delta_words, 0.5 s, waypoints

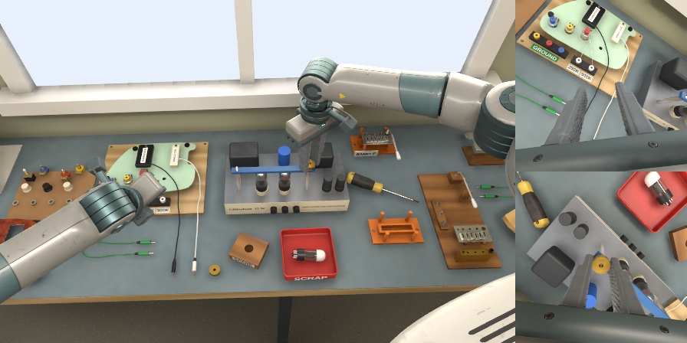R 108 789 636, 0 100 0, -80 0 -60, 26. L -260 765 521, 0 79 61, 76 -40 52, 44. Base. Camera 957, -2 79 61, 100 3 0

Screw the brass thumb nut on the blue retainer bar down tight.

R near 1 cw 47 close 26 L right 0 B500500500
